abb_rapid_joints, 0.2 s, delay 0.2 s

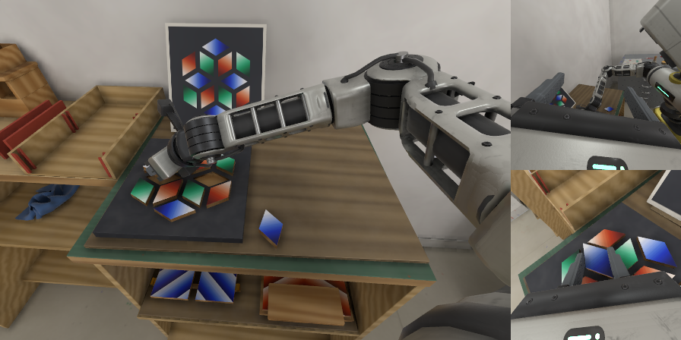R joints 86 29 -104 96 -140 40 63, 573 -11 68, 65 41 -64, 54 -84 0, 42. L joints 75 42 -13 88 -47 86 -47, 403 184 503, -3 -100 -7, -93 5 -37, 110. Torso joints 411. Base. Head -25 43. Camera 115 -34 429, 66 -31 -68, -42 -91 0
T_ROB_R: MoveAbsJ [85.9,28.6,-104.0,96.1,-140.4,39.9,62.6], vmax, fine, tool0;
T_ROB_R: g_MoveTo 41.8;
T_ROB_L: MoveAbsJ [75.0,42.0,-13.0,87.7,-47.3,86.2,-47.0], vmax, fine, tool0;
T_ROB_L: g_MoveTo 110.0;
Set_torso [410.8];
Set_base [0.0,0.0,0.0];
Set_head [-24.8,43.1];

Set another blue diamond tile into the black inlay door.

T_ROB_R: MoveAbsJ [85.1,27.9,-103.8,95.4,-141.3,40.0,63.0], vmax, fine, tool0;
T_ROB_R: g_MoveTo 31.8;
